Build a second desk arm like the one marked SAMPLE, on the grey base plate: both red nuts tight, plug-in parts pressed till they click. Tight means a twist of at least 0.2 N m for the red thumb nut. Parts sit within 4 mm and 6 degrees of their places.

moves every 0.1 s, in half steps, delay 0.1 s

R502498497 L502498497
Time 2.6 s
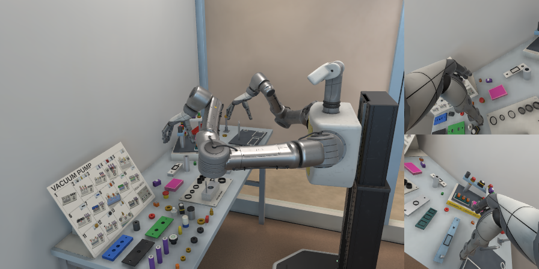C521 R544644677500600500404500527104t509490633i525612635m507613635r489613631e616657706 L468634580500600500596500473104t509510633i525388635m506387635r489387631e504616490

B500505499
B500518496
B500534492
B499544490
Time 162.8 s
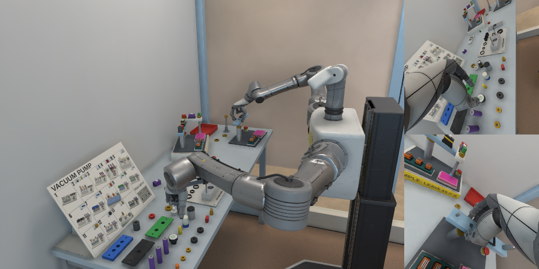C521 R548665726503600506411500545028t515528634i525572635m506573635r489546560e651593685 L472663486500600500531500405018t515473634i517425635m507453580r489456571e543603403

R503516499t501535486
R502522497t501535487
R502520497t501535487
R501516498t501535486
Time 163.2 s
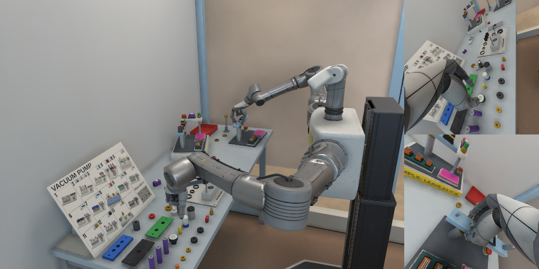C521 R548669726503600507411500545028t515529634i525572635m506573635r489546560e650593685 L472663486500600500531500405018t515473634i517425635m507453580r489456571e543603403

Rt500535486
Rt500535486
R502498497t500535487
Rt500535487
Rt500527491i499486496m500486494
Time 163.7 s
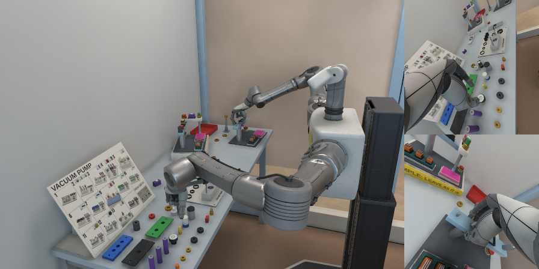C521 R548671726503600507411500545028t515528634i525572635m506573635r489546560e650594686 L472663486500600500531500405018t515473634i517425635m507453580r489456571e543603403

Rt500509498i500495499m500495498
Rt500499500i500501500m499500500
Rm500501500
hold
R501500498t500499500i500501500m500501500
Rt500498500i500502500m500502500
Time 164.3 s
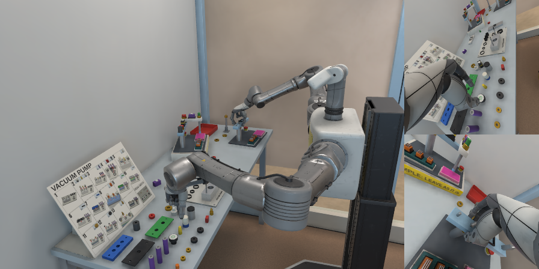C521 R548671726503600507411499545032t515526634i525575635m506575636r489546560e650594686 L472663486500600500531500405018t515473634i517425635m507453580r489456571e543603403

Rt499493500i500507500m500506500r500499503
Rt499494500r500498506
Rt499497500i500504500m501503499r500498508
R501496498i500499500r500498507
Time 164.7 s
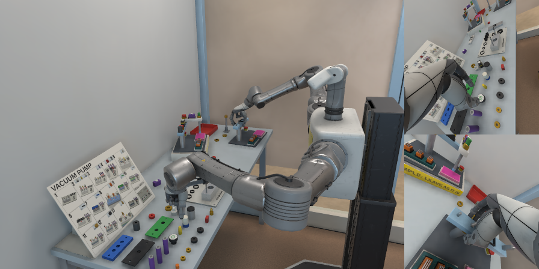C521 R548672726503600507410500545044t514520634i525581635m506580636r489545564e650594686 L472663486500600500531500405018t515473634i517425635m507453580r489456571e543603403

R501486498i500499500m501500500r500499505
R501474498
R503456499
R503442499r500500501
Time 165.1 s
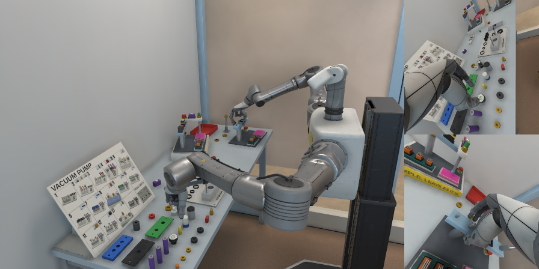C521 R548668726503600507410500545043t514521634i525580635m507581635r489543571e650593685 L472663486500600500531500405018t515473634i517425635m507453580r489456571e543603403

R501440498
R501448498
R501462498
R501476498
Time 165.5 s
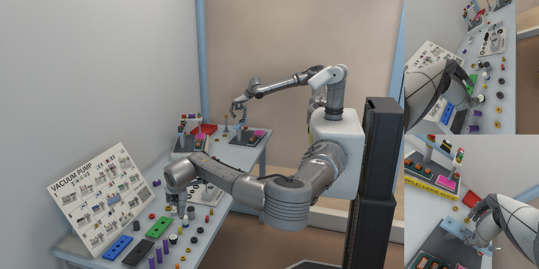C521 R548657726503600507410499545043t514521634i525580635m507581636r489543571e653592685 L472663486500600500531500405018t515473634i517425635m507453580r489456571e543603403

R501486498
hold
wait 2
Ri500502501m500499499
Rt499493502i499510502m499489494
